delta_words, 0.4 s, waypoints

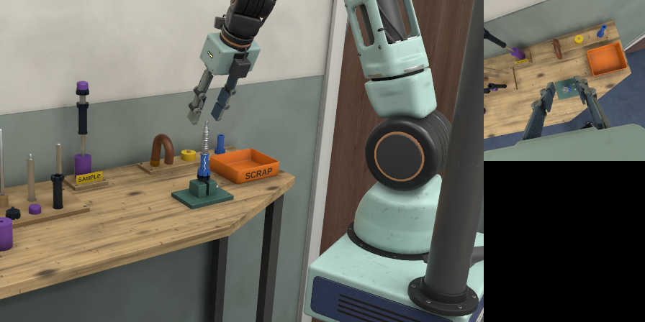R -43 431 1463, -27 90 34, 79 0 62, 48. Camera 624, 2 34 94, 100 -7 0

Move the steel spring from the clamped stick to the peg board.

R right 2 down 50 near 8 tipaway 0
